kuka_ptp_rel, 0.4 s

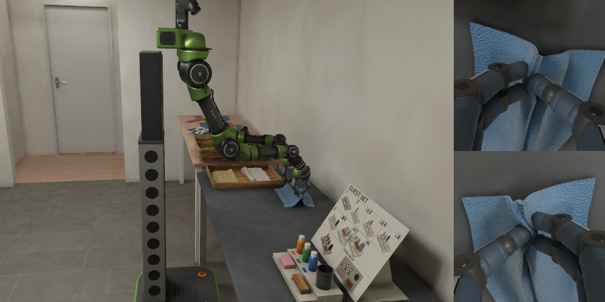R joints -14 19 68 -16 -50 -154, 637 -110 870, 0 1 -100, -99 11 0, 0, tips 0 -8 146, 12 10 147, -12 9 147. L joints -16 20 67 -17 -50 -153, 639 89 872, 1 0 -100, 100 7 1, 0, tips 0 8 146, 12 -9 147, -12 -9 147. Torso joints 748. Base. Camera -21 -1920 1632, 14 95 -28, 99 -14 3

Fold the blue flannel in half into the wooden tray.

R: PTP_REL {A1 -0.03, A2 -0.82, A3 8.99, A4 1.42, A5 -7.91, A6 -2.52}
R: GRIP(0.0)
L: PTP_REL {A1 -0.02, A2 -0.77, A3 8.99, A4 1.59, A5 -7.91, A6 -2.76}
